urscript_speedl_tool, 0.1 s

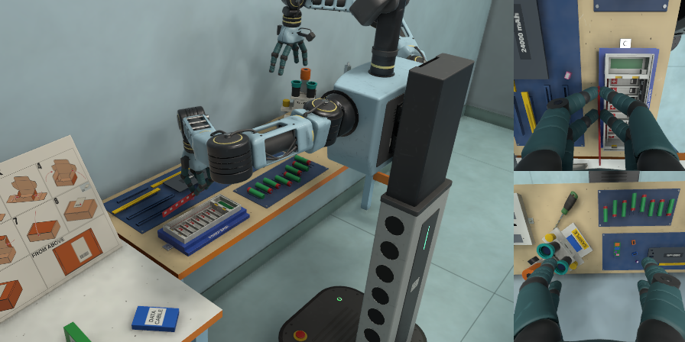R 126 584 1684, 0 100 0, -66 0 -75, 112, tips 19 -66 131, 19 66 131, -19 66 131, -19 -66 131. L -137 812 1275, 6 99 9, 75 1 -66, 0, tips 19 6 132, 19 -8 131, -19 -7 131, -19 7 131. Base. Camera 901, 2 51 86, 100 -3 0

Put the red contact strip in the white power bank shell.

speedl(in_tool([0.000, 0.000, 0.000, 0.00, 0.00, 0.00]), a=5) # right
rq_move(0) # right
set_thumb([0.000, 0.000, 0.000]) # right
set_index([0.000, 0.000, 0.000]) # right
set_middle([0.000, 0.000, 0.000]) # right
set_ring([0.000, 0.000, 0.000]) # right
speedl(in_tool([0.001, 0.022, 0.027, 0.00, 0.00, 0.00]), a=5) # left
rq_move(255) # left
set_thumb([0.000, 0.000, 0.000]) # left
set_index([0.000, 0.000, 0.000]) # left
set_middle([0.000, 0.000, 0.000]) # left
set_ring([0.000, 0.000, 0.000]) # left
set_base([0.000, 0.000, 0.00])
